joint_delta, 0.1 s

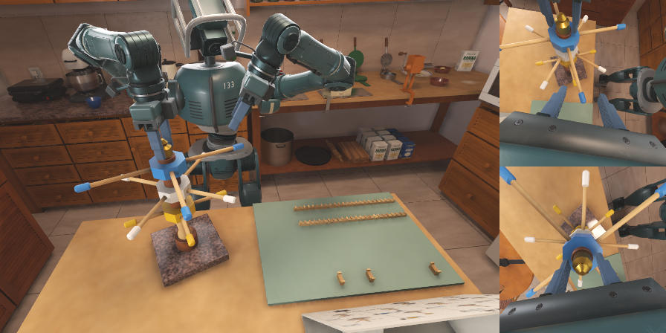R joints 136 14 -125 68 -41 91 138, 505 -100 359, 0 2 -100, -99 14 0, 48. L joints 114 33 -80 82 -52 92 -38, 452 69 398, -7 -49 -87, -99 13 0, 58. Torso joints 437. Base. Camera 1039 55 655, -82 6 -56, 10 100 -3

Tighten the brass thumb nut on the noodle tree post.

R466515561492451532224500
